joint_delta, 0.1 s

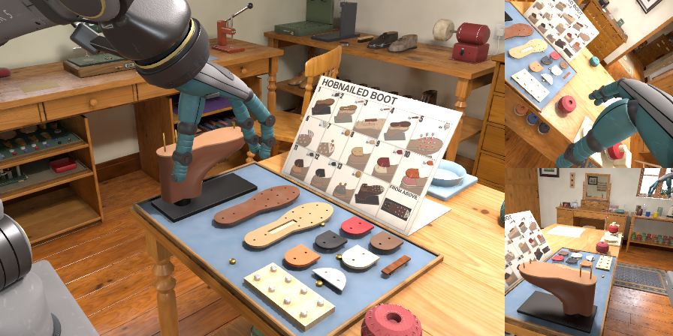R joints 72 -4 1 79 35 90 -66, 267 -279 408, 0 0 -100, 100 0 0, 81, tips 13 -10 103, 18 89 104, 3 90 105. Torso joints 501. Base. Camera 16 -644 609, 56 70 -43, 78 -63 -1

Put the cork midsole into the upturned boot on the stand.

R501500499500501501499500 B547471504
